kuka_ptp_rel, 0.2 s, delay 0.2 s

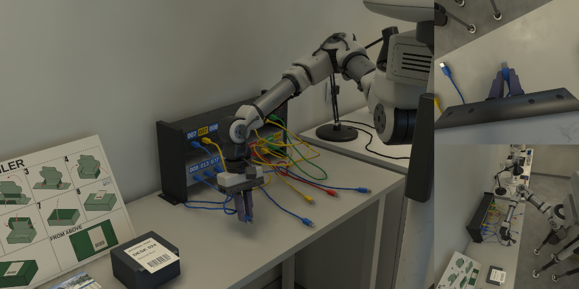R joints 38 102 -112 124 -79 65 87, 568 133 837, -19 3 -98, 16 99 0, 13. Torso joints 665. Camera -183 848 1457, 71 -60 -38, -65 -76 -3

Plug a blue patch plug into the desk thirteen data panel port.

PTP_REL {A1 0.12, A2 1.35, A3 3.56, A4 -2.28, A5 2.87, A6 5.73, A7 -13.54}
GRIP(0.0)
